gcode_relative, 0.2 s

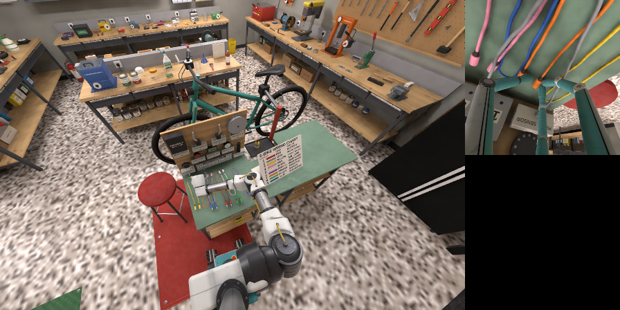R 652 91 15, 46 14 -87, -10 99 10, 16, tips 0 -30 200, 5 3 200, -6 4 199. Base. Camera 11 -26 1166, 57 -17 -80, -30 -95 -1

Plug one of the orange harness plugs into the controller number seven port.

G91 G1 X0.0 Y0.0 Z0.0 A0.0 B0.0 C0.0 S16.2
M100 (thumb) 0.0 2.9 -0.8
